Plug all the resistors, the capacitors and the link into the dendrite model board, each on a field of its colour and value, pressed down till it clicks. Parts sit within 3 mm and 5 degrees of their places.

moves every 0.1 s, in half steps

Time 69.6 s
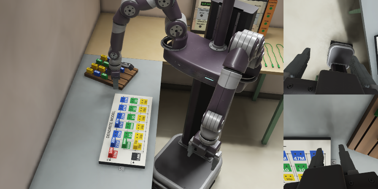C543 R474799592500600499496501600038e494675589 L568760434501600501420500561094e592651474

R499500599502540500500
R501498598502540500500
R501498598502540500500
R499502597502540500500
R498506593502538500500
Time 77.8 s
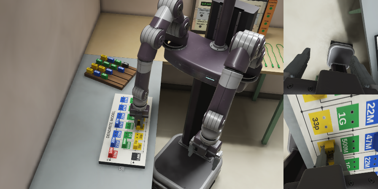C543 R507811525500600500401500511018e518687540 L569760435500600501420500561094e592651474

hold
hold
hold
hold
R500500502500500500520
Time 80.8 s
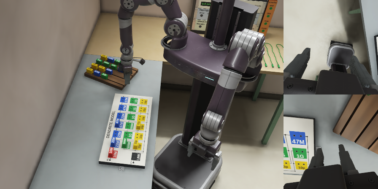C543 R489799603500600499487501599038e494673600 L568760434501600501420500561094e592651474

R481500582500538500500e519506558 Le500502500
R482498584500540500500e529508554
R480496584500540502500e525508552 Le502502502
R482498586502540502500
R482500586502540500500
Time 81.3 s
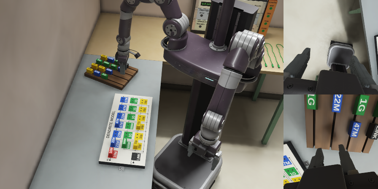C543 R484799626500600500523500597038e499675615 L568760434500600501420500561094e592651474

R484506584500540500500
R483512580502536500500
R488516561502528500500
R494522539502518500500
R498518518
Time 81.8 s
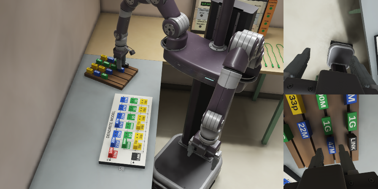C543 R480804641500600500547500588038e499681625 L568760435501600501420500561094e592651474

hold
R502500502500502502500
hold
R502498500500500500500
hold
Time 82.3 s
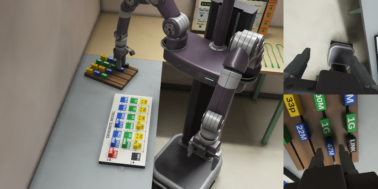C543 R480804642500600500547500588038e499682626 L568760435501600501420500561094e592651474

R502498500
hold
R504508500
R506526497
R506530497
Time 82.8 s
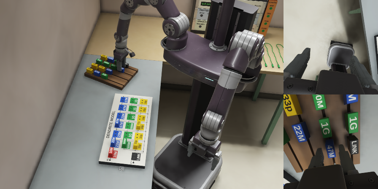C543 R480807641500600500547500588038e499685626 L568760434501600501420500561094e592651474

R504524500
R502512500
R502504500
hold
hold
R502498500500500500462
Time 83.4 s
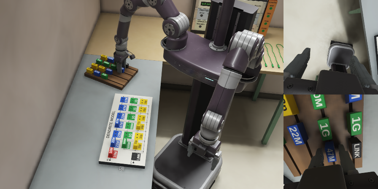C543 R481811641500600500547500588038e498688627 L568760435501600501420500561094e592651474

hold
hold
hold
hold
R502484500
R502464500
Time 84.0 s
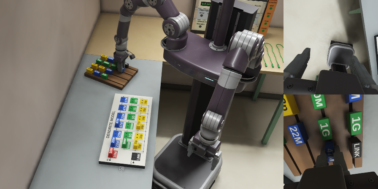C543 R481810641500600500547500588018e498687626 L568760435501600501420500561094e592651474

R502448498500490500500
R503440492500474500500
R504446476500464500500
R504458457498460500500
R503474445498460500500 L502500500
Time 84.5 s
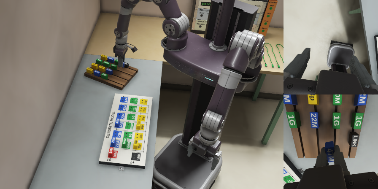C543 R481797636500600500525500597018e500674622 L568760435501600501420500561094e592651474

R503486442500462500500
R504494437500462500500
R504496437498460500500
R506498437498460500500
R504498437498462500500
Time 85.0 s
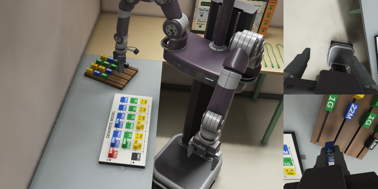C543 R481795619500600500488500599018e498671611 L568760434501600501420500561094e592651474

R504498437500460500500
R504498437500460500500
R506498437498462500500
R504498437498462500500
R504498437498460500500
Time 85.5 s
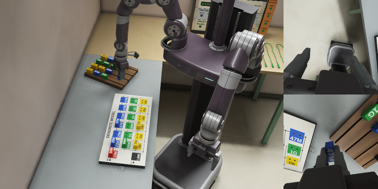C543 R482795604500600500457500590018e495669599 L568760434501600501420500561094e592651474

R504498437498460500500
R504498437500462500500
R502498438500462500500
R502498440498460500500e508502451 Le500498500
R504500437498460500500e508500451
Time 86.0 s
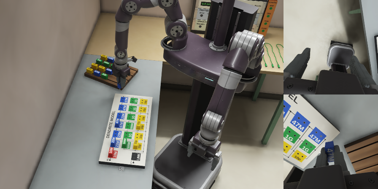C543 R482795585500600500424500565018e495669585 L568760434501600501420500561094e592651474

R504500437498462500500e505502449
R502500438500462500500e507504447
R502502438500460500500e512506451 Le500500500
R502506438498460500500
R503518444498462500500
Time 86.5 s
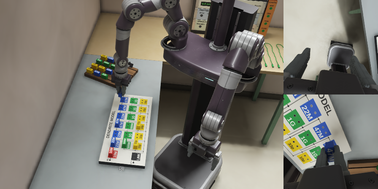C543 R483796568500600500406500533018e497671571 L568760434501600501420500561094e592651474

R502532452498462500500
R501536468498470500500
R501536486498482500500
R500524498500492502500
R500510502
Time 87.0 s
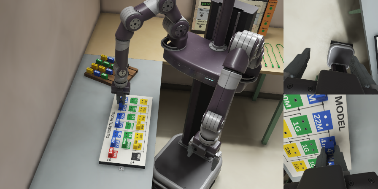C543 R483805561500600500401500511018e495679565 L568760434501600501420500561094e592651474

hold
hold
hold
hold
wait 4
R500502504
